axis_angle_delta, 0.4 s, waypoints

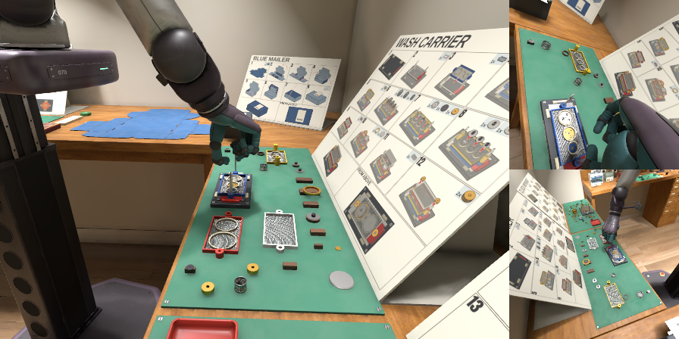R 522 -26 963, 0 0 -100, 54 84 0, 8, tips 17 31 107, 18 64 109, 7 44 75, -10 40 66, -22 39 60. Base. Camera 690 -547 1186, -21 89 -39, 97 24 3

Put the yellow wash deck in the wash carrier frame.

position: 0.0 0.0 0.0; gripper: 9.6; thumb: -0.1 -4.2 1.7; index: 0.5 4.1 1.5; middle: 0.0 5.7 5.1; ring: 0.0 0.0 0.0; little: 0.1 0.0 -0.1
base: 0.0 0.0 0.0
